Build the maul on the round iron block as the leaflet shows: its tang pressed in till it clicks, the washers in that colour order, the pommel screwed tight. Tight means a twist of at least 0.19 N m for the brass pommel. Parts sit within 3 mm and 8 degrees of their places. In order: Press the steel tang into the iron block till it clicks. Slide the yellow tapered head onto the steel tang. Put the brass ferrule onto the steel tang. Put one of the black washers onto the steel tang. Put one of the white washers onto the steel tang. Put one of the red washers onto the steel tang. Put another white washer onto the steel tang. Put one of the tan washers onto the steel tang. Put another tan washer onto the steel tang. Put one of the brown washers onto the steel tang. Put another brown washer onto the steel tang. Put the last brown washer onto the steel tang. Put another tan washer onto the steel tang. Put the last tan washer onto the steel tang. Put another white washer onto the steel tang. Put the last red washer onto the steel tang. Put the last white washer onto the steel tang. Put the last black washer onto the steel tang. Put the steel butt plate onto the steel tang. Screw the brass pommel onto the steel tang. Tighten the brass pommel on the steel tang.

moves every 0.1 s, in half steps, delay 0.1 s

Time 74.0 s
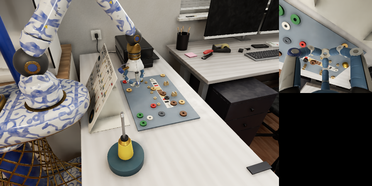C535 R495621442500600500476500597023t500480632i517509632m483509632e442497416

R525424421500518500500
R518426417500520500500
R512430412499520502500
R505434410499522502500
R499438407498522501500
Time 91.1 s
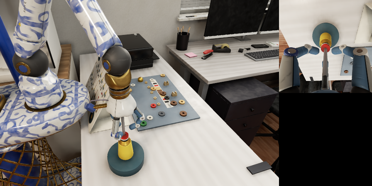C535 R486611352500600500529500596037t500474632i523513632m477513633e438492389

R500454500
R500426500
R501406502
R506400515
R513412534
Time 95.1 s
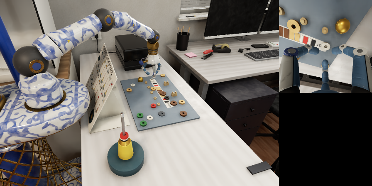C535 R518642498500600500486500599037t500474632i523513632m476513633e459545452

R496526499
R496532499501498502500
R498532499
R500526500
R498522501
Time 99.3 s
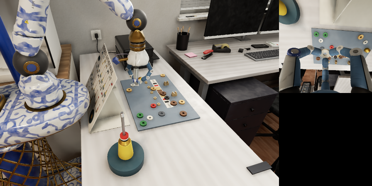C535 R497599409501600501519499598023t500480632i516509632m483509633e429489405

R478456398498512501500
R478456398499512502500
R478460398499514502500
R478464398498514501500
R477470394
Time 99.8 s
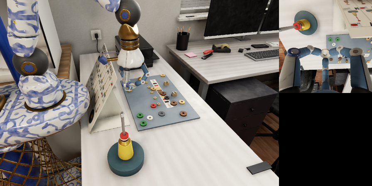C535 R491587380500600501531499595023t500480632i516509632m483509633e419485395

R479478396
R480486400
R482492414
R485496436
R492500461
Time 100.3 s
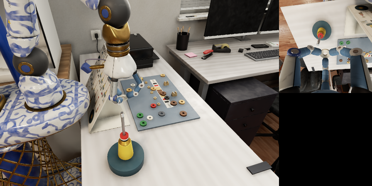C535 R486582356501600501533499595023t500480632i516509632m483509633e420485392

hold
hold
hold
R502518501
R505536503
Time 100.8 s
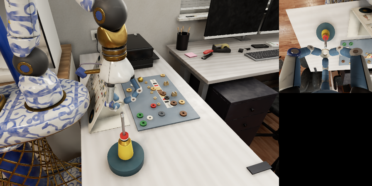C535 R485583351501600500533499595023t500480632i516509632m483509633e422486391

R505540503
R501534502
R498526501
R500526500i497497499
R500540500
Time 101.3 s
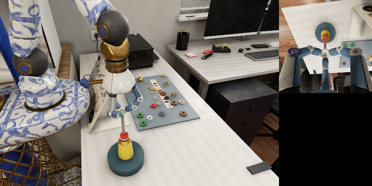C535 R485591352500600500533500595023t500480632i516509632m483509633e426487391

R501558502
R500570500e548518502
R500572500
R500556500
R498536501
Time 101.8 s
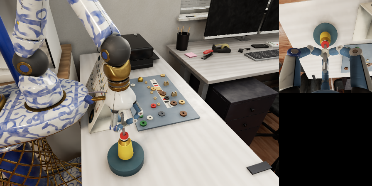C535 R486606352500600500533500595023t500480632i517509633m484509633e436491391

R500518500
hold
R500500500
hold
Ri497499498m503498498
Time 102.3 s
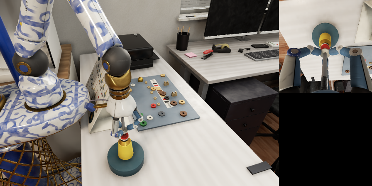C535 R485612352501600500533500595023t500480632i517509633m484509633e439492390

Rt500501499i499500499m501499499
Rt500499500i501500500m499500500
Rt500498500i501501500m499501500
Rt500497500i502501500m498501500
Rt500494500i506504500m494504500
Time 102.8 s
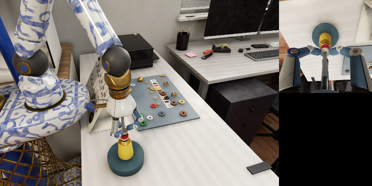C535 R485611352501600500533500595024t500479632i517509633m483509633e439492390

Rt500494500i507505500m493505500
hold
hold
hold
R500496500
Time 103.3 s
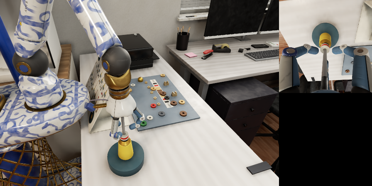C535 R485611352501600500533500595040t500472632i524514633m476514633e439492390

R500478500
R500454500
R500426500
R502408501
R509404512
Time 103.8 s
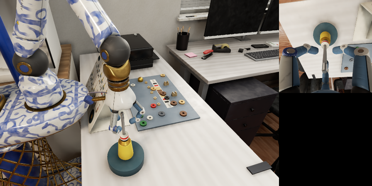C535 R486602352501600500533500595041t500472632i525514633m475514633e433489391

R522416527
R542464551501496502500
R557516568500492500500
R563544577502492499500
R562550579502494499500
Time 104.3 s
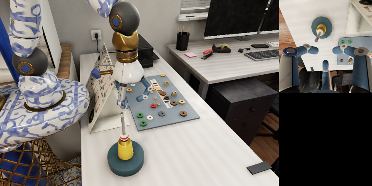C535 R493589362501600500530500595041t500472632i525514633m475514633e428488394

R561552577501494498500
R563554577501494498500e557530535
R563554577501494498500
R564554578499494496500
R563554577499492496500
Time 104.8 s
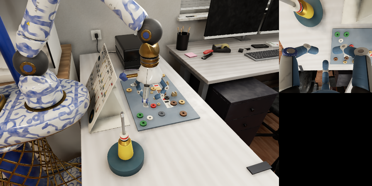C535 R511604384501600501524499597041t500472632i525514633m475514633e446497404

R563554577501492498500
R563554577501494498500
R561554577501494496500
R561552577501494496500
R563552577501494498500
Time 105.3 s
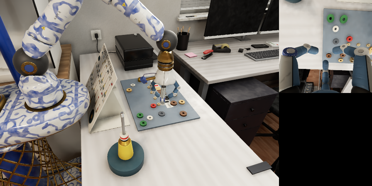C535 R526617402502600500519499598041t500472632i525514633m475514633e457507411

R563554577501494498500e545568540
R563554577501494496500
R564554578501494496500
R563554577501494496500
R560552573501494496500
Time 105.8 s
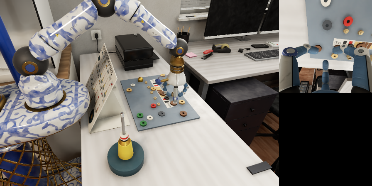C535 R542631422503600500514499599041t500472632i525514633m475514633e470526420

R557548568501494496500
R545538552
R532528537501498498500
R517514518
R506506507
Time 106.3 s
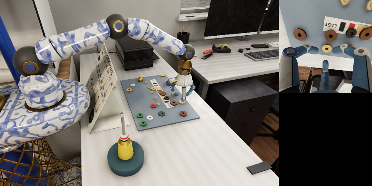C535 R554641437504600500509499600041t500472632i525514633m475514633e477547424

hold
hold
R499514498502498499500
R498528499
R498532501
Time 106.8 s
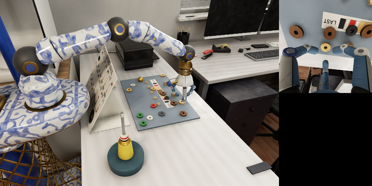C535 R555644438505600502508498600041t500472632i525514633m475514633e478550424

R499530502
R498526501
R499522498
R500512500
hold
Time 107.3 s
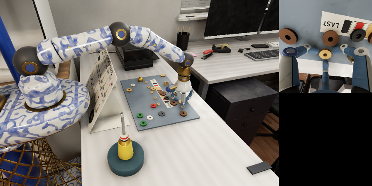C535 R555651438505600502508498600041t500472632i525514633m475514633e479553424

hold
hold
Rt500507500i496498500m504497500
hold
Ri496498500m504497500
Rt500503500i496498500m505498500
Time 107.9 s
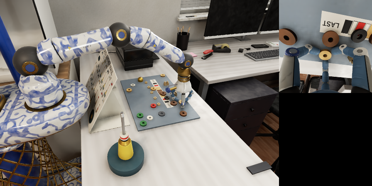C535 R555651438505600502508498600032t500478632i521512632m479512633e479553424

Ri496498501m505498500
Rt500498500i499500500m501500499
Rt500500499i497498498m503498497
Rt500501498i496498497m505497496
R500488500t500503498i495497497m506497497
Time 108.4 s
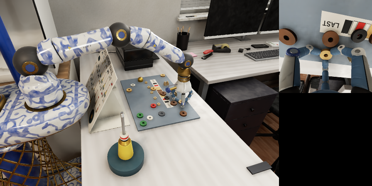C535 R555651438505600502508498600029t500478632i519511632m480511632e479553424

R500468500i495498498
R492442492m505498498
R480422478500502500500
R467418459500504500500t500502500e467402492
R451428440500506500500e462400487
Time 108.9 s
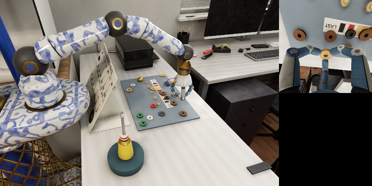C535 R552638435506600502509497600027t500478631i519510632m481510632e476543424

R442436428501508502500e458402480
R439440425501510502500
R439442425499508502500
R439442423499508502500
R439442423499508502500
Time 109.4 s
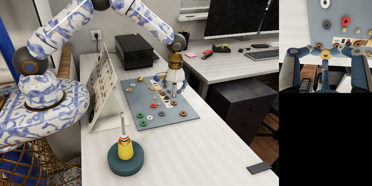C535 R538622417506600502516497599027t500478632i519510632m481510632e465518418

R437442425499508502500
R439442425499508502500
R439442425499508502500
R439442425499508502500
R441442422499508502500
